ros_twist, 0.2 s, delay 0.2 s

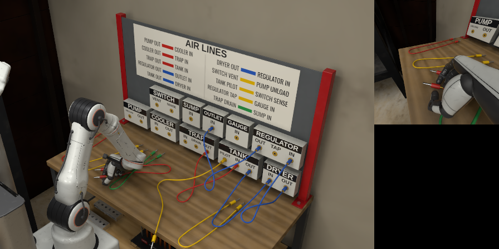R 424 264 -1, -39 38 -84, 69 72 0, 10, tips 25 44 155, 25 89 156, 9 62 106, -14 57 94, -30 56 85. Base. Camera -509 -989 1251, 66 53 -53, 62 -78 0

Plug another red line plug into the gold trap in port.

twist: {linear: {x: 0.002, y: 0.002, z: 0.000}, angular: {x: 0.00, y: 0.00, z: 0.00}}
gripper: {position: 0.002}
thumb: {thumb_x: 0.001, thumb_y: 0.005, thumb_z: 0.000}
index: {index_x: 0.001, index_y: -0.014, index_z: 0.000}
middle: {middle_x: 0.000, middle_y: 0.000, middle_z: 0.000}
ring: {ring_x: 0.000, ring_y: 0.000, ring_z: 0.000}
little: {little_x: 0.000, little_y: 0.000, little_z: 0.000}
cmd_vel: {linear: {x: 0.000, y: 0.000}, angular: {z: 0.00}}
